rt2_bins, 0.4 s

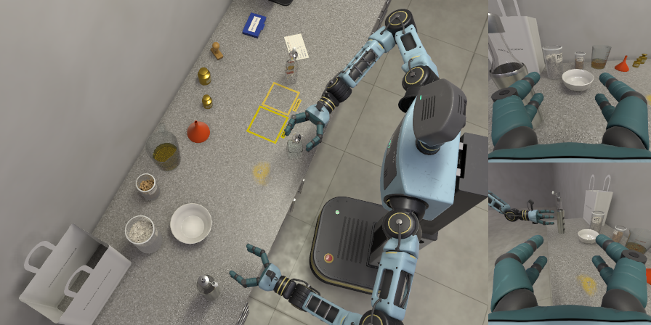R 406 -45 1180, 43 89 -15, 90 -44 1, 74, tips 19 -45 131, 19 45 131, -19 45 131, -19 -45 131. L 494 385 1090, 95 -30 -11, -30 -95 -2, 85, tips 19 50 131, 19 -50 131, -19 -51 131, -19 50 131. Camera 390 652 2669, 11 -36 -93, -97 -25 -2

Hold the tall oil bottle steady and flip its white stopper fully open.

0 120 58 99 131 126 96 85 128 128 128 128 128 128 128 128 128 128 128 128 121 53 144 131 135 110 62 128 128 128 128 128 128 128 128 128 128 128 128
